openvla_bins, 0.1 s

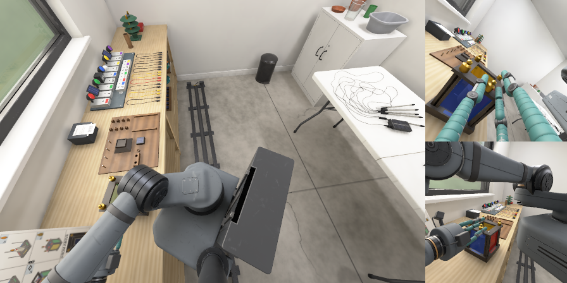R -373 262 603, 0 -85 53, 9 -52 -85, 39. Base. Camera 838, 0 -53 -85

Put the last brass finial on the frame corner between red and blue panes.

128 123 119 122 126 129 77 128 128 128
